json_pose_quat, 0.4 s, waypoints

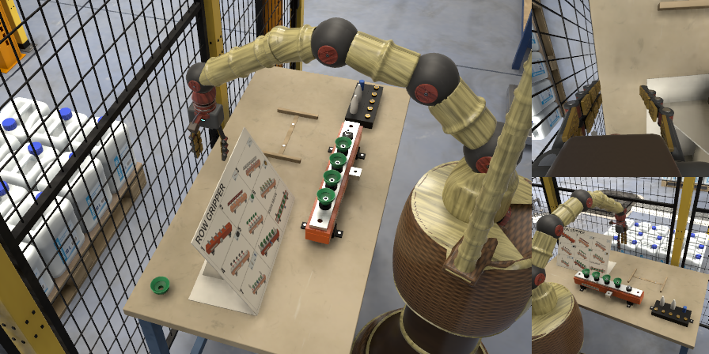R 774 182 947, 0 -1 -100, -94 -34 0, 71. Base. Camera -142 1054 2136, 44 -54 -72, -79 -61 -2
{"arm": {"position": [0.774, 0.182, 0.947], "rotation": [0.002, 0.817, -0.576, 0.003], "gripper": 0.071}, "base": [0.000, 0.000, 0.000]}

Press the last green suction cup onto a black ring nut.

{"arm": {"position": [0.725, 0.322, 0.928], "rotation": [-0.002, 0.817, -0.576, 0.003]}}
